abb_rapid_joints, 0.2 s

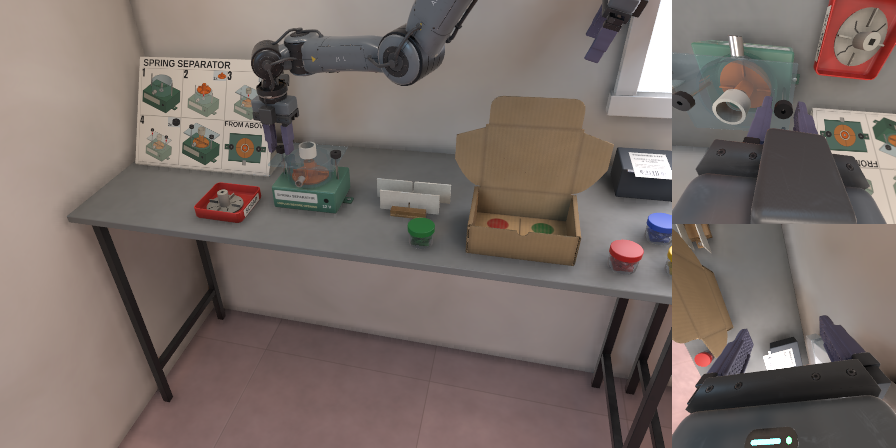R joints -10 12 -38 141 5 -105 150, 304 -57 335, 28 19 -94, 89 -43 17, 94. L joints 22 15 41 61 48 -86 61, 391 622 135, 1 -1 -100, 48 88 0, 33. Torso joints 620. Base. Camera -763 559 697, 82 -4 -57, -9 -99 -7
T_ROB_R: MoveAbsJ [-10.2,11.8,-37.7,140.6,4.7,-105.5,149.7], vmax, fine, tool0;
T_ROB_R: g_MoveTo 94.0;
T_ROB_L: MoveAbsJ [22.0,15.3,40.9,60.9,47.5,-85.9,61.0], vmax, fine, tool0;
T_ROB_L: g_MoveTo 33.3;
Set_torso [620.3];
Set_base [0.0,0.0,0.0];

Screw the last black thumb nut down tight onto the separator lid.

T_ROB_L: MoveAbsJ [26.0,15.4,42.5,56.9,58.8,-82.3,74.2], vmax, fine, tool0;
Set_base [0.0,0.1,0.0];
